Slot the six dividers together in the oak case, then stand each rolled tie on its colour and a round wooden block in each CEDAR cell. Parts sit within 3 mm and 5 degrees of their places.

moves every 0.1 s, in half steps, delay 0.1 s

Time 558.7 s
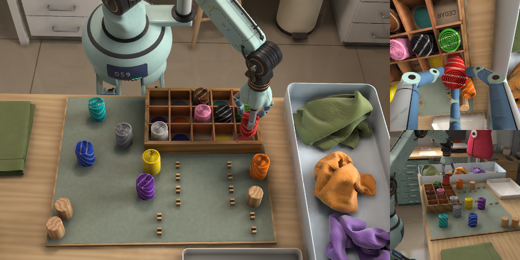C554 R557810489499600501579501439047t500468646i527516646m474516646e497713541

R498520501
R496542501i486491494m514490494
R498556501
R500554500497500499500
R500542500
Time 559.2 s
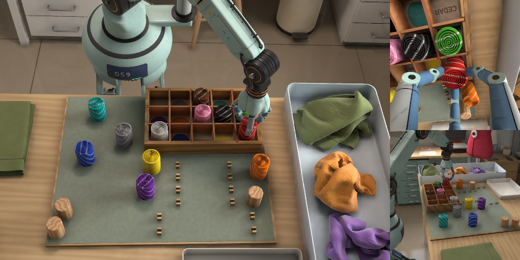C554 R557821490500600500579501439046t500468646i527516646m473515646e499716539

R500526500500500500500t500509497i489493496m511493496
Rt500503499i496498499m504498499
Rt500499500i501501500m499501500
Rt500497500i503502500m497502500
Rt500497500
hold
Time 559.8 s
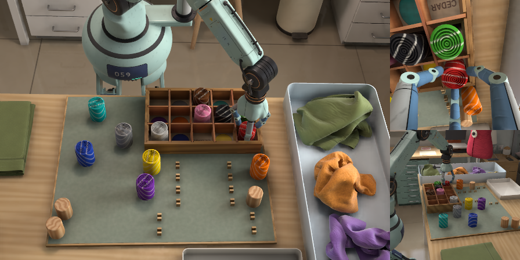C554 R557824490500600500579501439054t500464646i530518646m470517646e500717538

Rm498501500
Ri501500500
Ri502501500
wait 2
R499484498
R501468491500498500500t500496500i503501500m497502500
R509458468500496500500
R517460442500494500500t500497500
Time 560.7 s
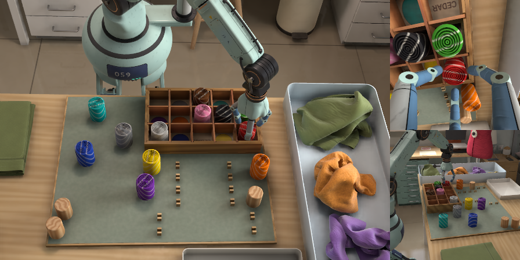C554 R557819488500600500580501440059t500462646i532519646m468518646e499717538

R526474418500492500500
R530490404500492500500
R529502407500494500500
R525508421500494500500
R514516453
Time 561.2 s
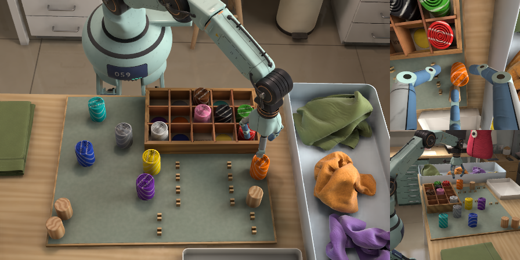C554 R564815465499600501583501445063t500460646i534519646m466520646e507738526

R507520481
R503512495
hold
hold
hold
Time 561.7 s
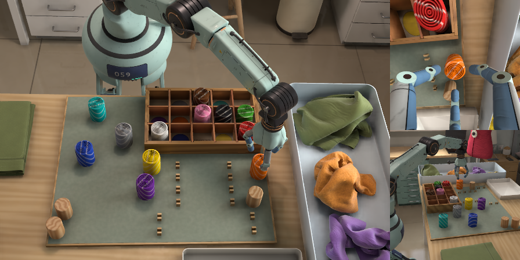C554 R566818461499600501584501446063t500460646i534519646m466520646e508743524

hold
R500520500498500501500
R500538500
R500540500t500504499i495497499m505497499
R500530500t500504500i497498500m503498500
R500518500t500502500i500500501m501500500
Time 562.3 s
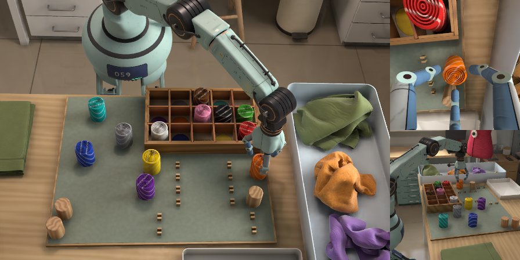C554 R566825461499600500584501446059t500462646i532518646m468519646e509744524

Rt500504499i495497499m505497499
Rt500504501i497499501m503498501
hold
Rt500503501i497499501m503498501
Rt500501500i499499500m501500500
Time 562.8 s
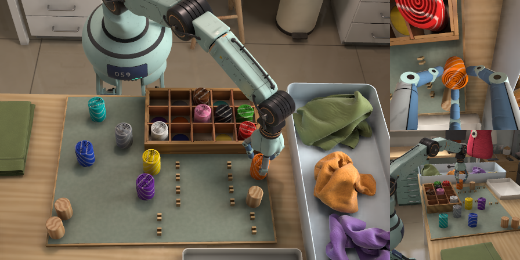C554 R566827461499600500584501446051t500467647i529517647m471517647e509745524

Rt500506498i493496498m507496498
Rt500511496i487493495m513492495
Rt500514495i483491493m517490493
hold
R500498500i485491494
R500484500
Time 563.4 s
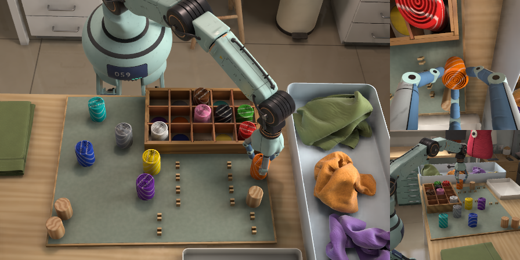C554 R566827461499600500584501446047t500469646i527516646m473516646e509745524

R499464503500498500500
R492438507500496500500
R480420515500492500500
R459420530500488500500
R441430544500488500500
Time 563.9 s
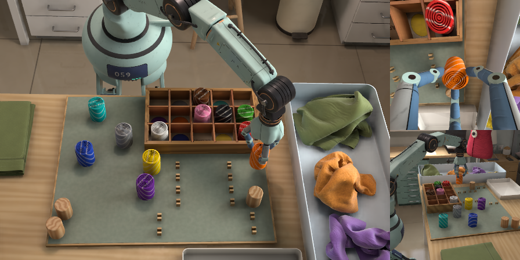C554 R561810465499600500587500451047t500469646i527516646m473516646e504731528

R427450553500488500500
R418470560500486500500
R415486561503486501500
R415494561503488501500
R413498564503488501500
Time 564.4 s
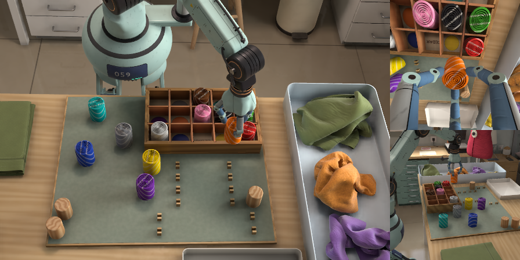C554 R539802480500600500592500462047t500469646i527516646m473516646e486707542

R413500564501488502500
R415500563501488502500
R415500563503486501500
R413500564503486501500
R417502561501488502500
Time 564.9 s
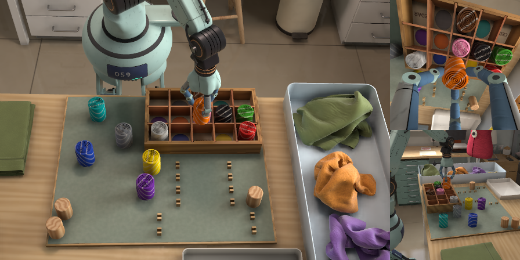C554 R515802498500600500596500474047t500469646i527516646m473516646e470694557

R435520546501492502500
R457536531
R480536515503498501500
R495526504
R500514500
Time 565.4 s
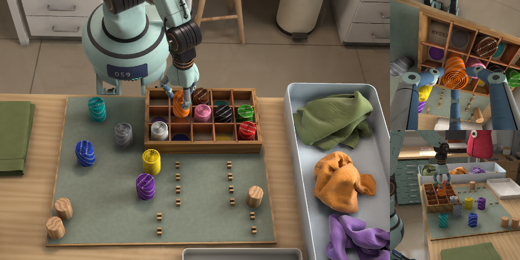C554 R505809505500600501598500478047t500469646i527516646m473516646e466692561

hold
hold
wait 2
R497520499
R496542499
R496556499
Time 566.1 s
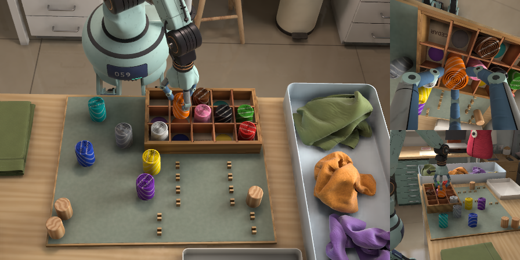C554 R505813505500600501598501478047t500469646i527516646m473516646e467693558

R498556501
R500544500
R500526500t500509497i489493496m513493495
R500512500t500503499i496497499m504498499
Rt500499500i501501500m499501500
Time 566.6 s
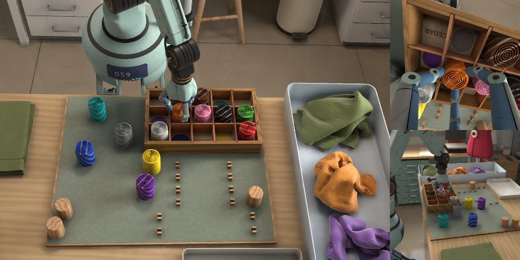C554 R504824505500600501598501478047t500469646i527516646m473516646e471697552

Rt500497500i502502500m497502500
Rt500497500i502502500
Rm498501500
hold
Ri501500500
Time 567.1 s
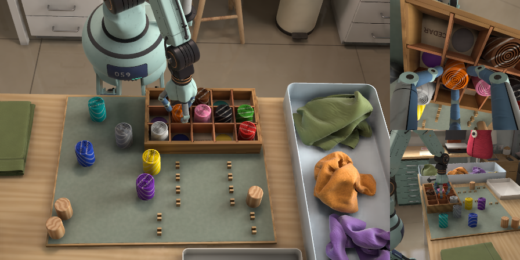C554 R504824505500600501598501478055t500464646i531518646m469518646e471697553

Rt500499500i501500500m499501500
Ri502500500
hold
R500496500
R500482500
R497466499t500497500i503502500m497501500
R486444494500506500500
R468430485500512500500
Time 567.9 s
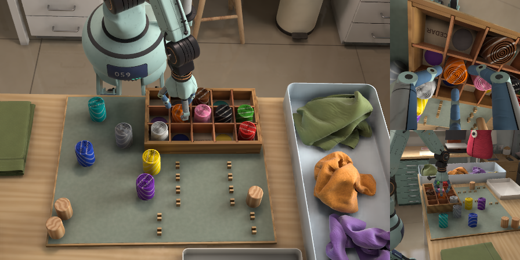C554 R503817505500600501597500476060t500462646i533519646m467519646e468694557

R443434472500516500500
R423450462500518500500
R410468455500518500500
R405484453501518502500
R404494451499518503500
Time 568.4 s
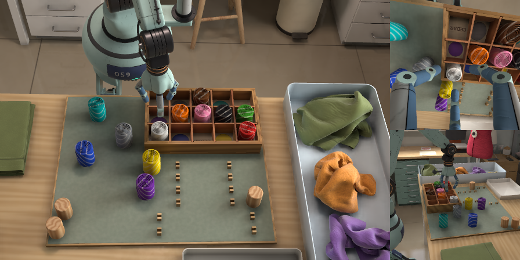C554 R482805494501600501592500461062t500461646i534520646m466519646e460691562

R404500451499520503500
R402502452499520503500
R402502450499518503500
R402502450501518502500
R405506453501518502500
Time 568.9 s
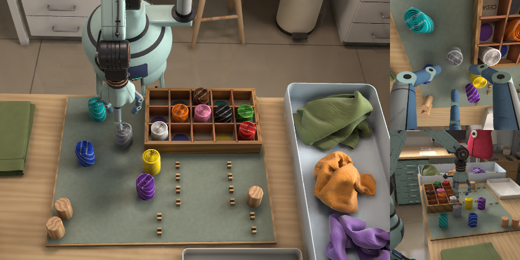C554 R459805482500600500584500446062t500461646i534520646m466519646e457693556

R405516453498518501500
R409526454498518501500
R427542463499516503500
R447556473499512503500
R472550486499508503500
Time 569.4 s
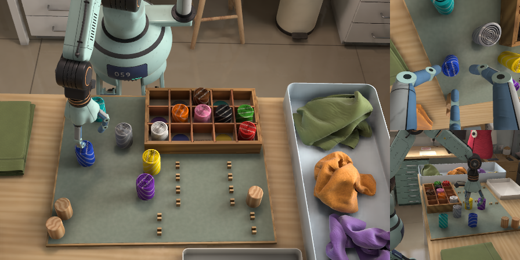C554 R435814470500600500574500433062t500461646i534520646m466519646e449702541

R492534496
R500516500
hold
hold
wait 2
R502520499
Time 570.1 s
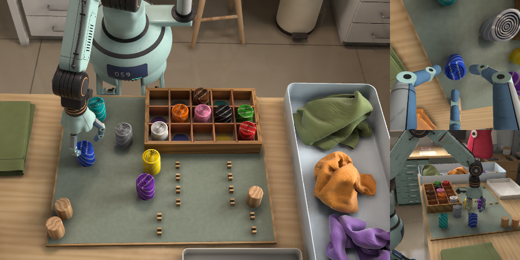C554 R433818470500600500573500432062t500461646i534520646m466519646e448703538

R501536497501500497500i499500500
R499540498t500504499i495497499m505497499
R499530498t500504500i496498500m504498500
R501518502t500501500i499500500m501500500
Rt500504500i495497499m505497499
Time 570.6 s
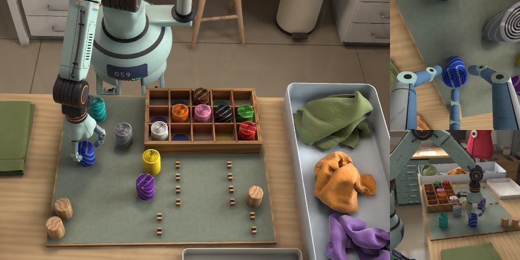C554 R433826469501600501573500432056t500463646i531518646m469518646e447707534

R500502500t500503501i497498501m503498501
hold
Rt500499501i497498501m498501501
Rt500502499i498499499m502499499
Rt500508498i492495497m509495497
Rt500513496i486492494m516491494
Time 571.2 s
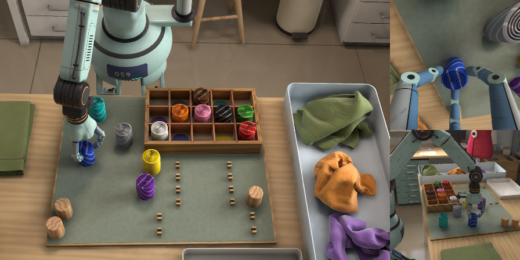C554 R434827469501600501573500432049t500467646i527516646m472516646e447707534

Rt500514496i484491494m517490494
Ri484491494
R500496500
R500482500t500512496
R502464499
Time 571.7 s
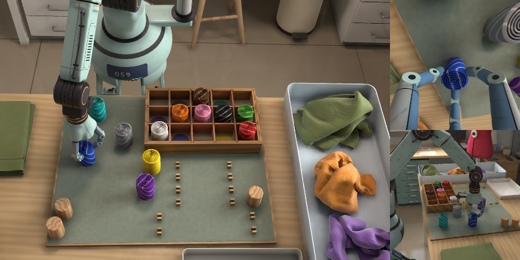C554 R434825469501600501573500432047t500468646i527515646m473516646e447706535

R511438503
R523422507
R547420514
R569432520
R589452522
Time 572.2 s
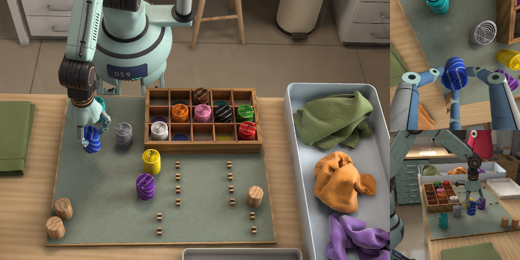C554 R443806472500600500573500432047t500468646i527515646m473516646e452698546

R596470524
R600486524
R603496526
R601498526
R602500528
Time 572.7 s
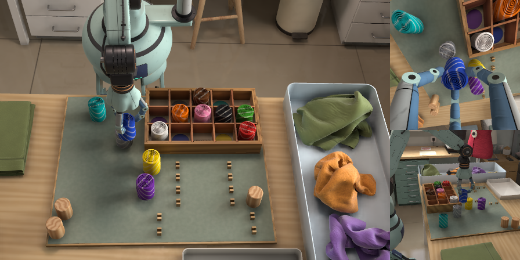C554 R471802479500600500573500432047t500468646i527515646m473516646e459695553

R603500528
R605500525
R603500526
R597502526
R576520520
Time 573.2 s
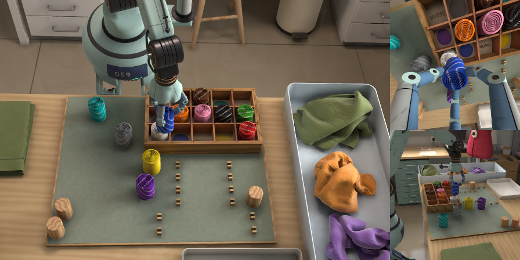C554 R498802486499600500573501432047t500468646i527515646m473516646e466695554

R552536513
R527536504
R507526502
R498514501
hold
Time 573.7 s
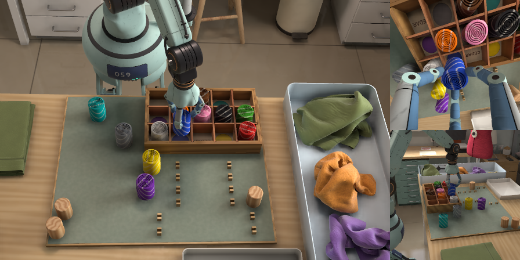C554 R505810488500600500573500432047t500468646i527515646m473516646e470697550

hold
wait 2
R500520500
R499544498501500502500
R499556498i485493495m516491494
R500556500
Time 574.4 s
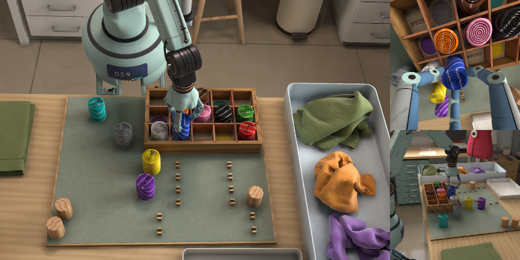C554 R505816488499600501573501432047t500468646i527515646m473516646e472700546

R500544500
R500528500t500509497i488494496m512493496
Rt500503499i496498499m504498499
Rt500499500i501500500m499500500
Rt500497500i503501500m497501500
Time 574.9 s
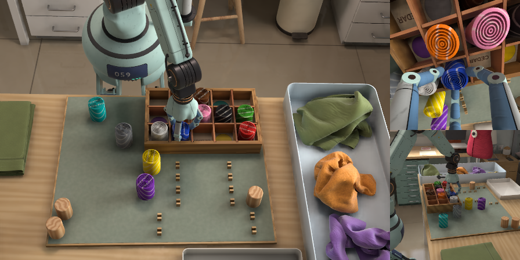C554 R505824488499600501573501432048t500468646i527516646m472517646e474702543

Rt500497500i503501500m498501500
R500500500
Ri501501500m499501500
Ri501501500
Ri501501500m499501500
Rt500499500
Ri501501500m499500500
R500498500
R500484500500498500500
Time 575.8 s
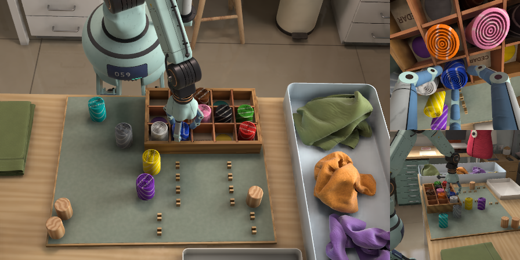C554 R505824488499600501573501432056t500464646i531518646m469518646e474702543

R497464499500496500500t500497500i503502500m497502500
R488442489500488500500
R477430476500478500500
R459440452500472500500
R442460432500470500500
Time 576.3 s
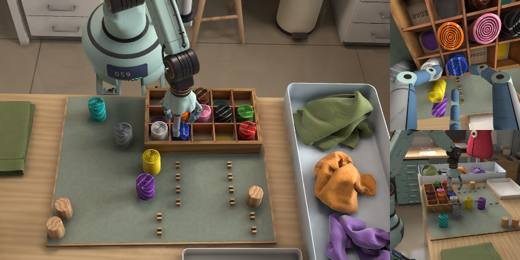C554 R502811484500600500581501441062t500461646i534520646m466520646e469699548

R433486423500470500500
R433508423500470500500
R444532438501472502500
R460548454499478503500
R479544473498486501500
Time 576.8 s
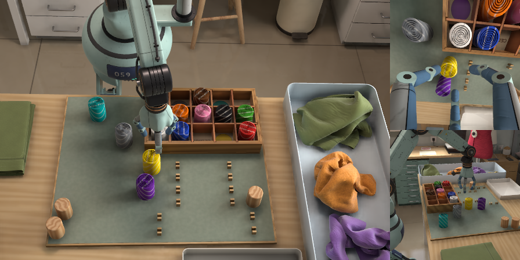C554 R486812465500600501594501465063t500461646i534520646m466520646e466706536

R493532492
R500516500
hold
hold
hold
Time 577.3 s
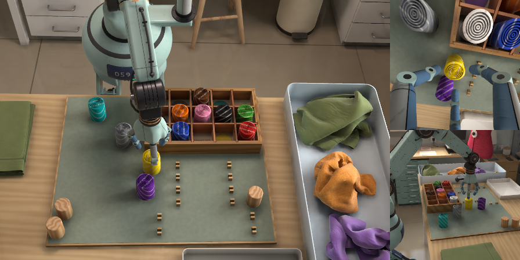C554 R484818463500600501595500469063t500461646i534520646m466520646e466707534

hold
R499518498
R499536498m500499500
R499540498t500504499i495497499m505497499
R499532498498500501500t500504500i496498500m504498500
R500518500t500501500i499499500m502499500
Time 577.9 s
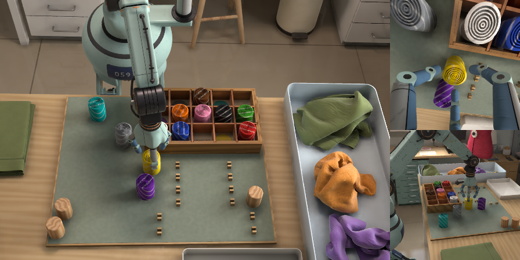C554 R484825463500600501595501469059t500462646i532519646m468519646e467710530

R500506500t500506500i493496499m507496499
Rt500504500i497498500m503498500
R500500500m503498501
Rt500501500m500499500
Rt500505499i493496498m508495498
Rt500510497i487492496m514492495
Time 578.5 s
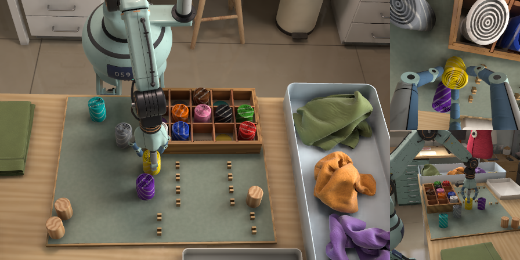C554 R484827463499600500595501469047t500467646i527516646m473515646e467711530

Rt500513496i484491494m516491494
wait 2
R500484500
R503464501
R510440505
R520422510500498500500
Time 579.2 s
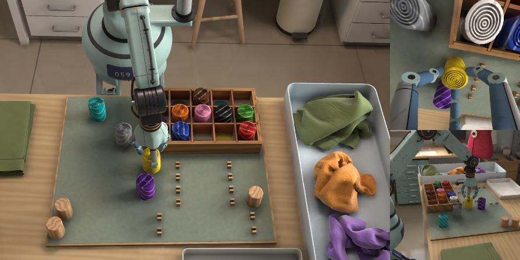C554 R484821463499600500595501469047t500468646i527516646m473515646e467708534

R540420521500496500500
R562432530502496499500
R579452536502496499500
R588470539500496500500
R594484543500496500500
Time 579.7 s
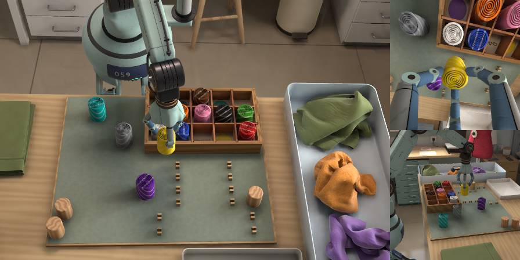C554 R499804470499600500596501473047t500468646i527516646m473515646e470702543

R594494545502496499500
R596498543
R595500541501496497500
R594502543
R589508543500496500500
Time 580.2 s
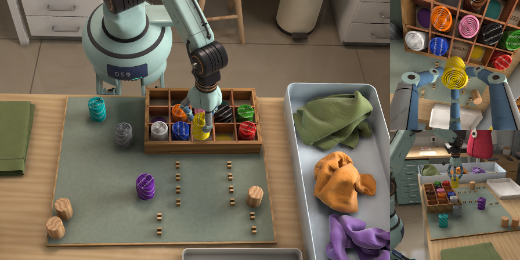C554 R525802482499600500597501476047t500468646i527516646m473515646e480702546

R574522535500496500500
R554536525
R529534512i486491495
R508524504
hold
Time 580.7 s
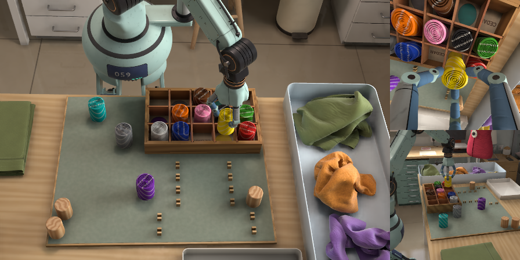C554 R540809489499600500597501478047t500468646i527516646m473515646e487706544

hold
R499500498
hold
R500500500
hold
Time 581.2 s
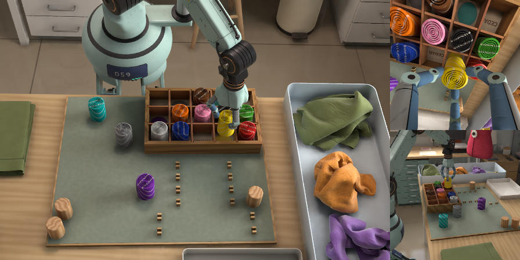C554 R540810489499600500597501478047t500468646i527516646m473515646e487706544

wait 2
R500522500
R498542501
R498554501502500499500
R500556500
R500544500
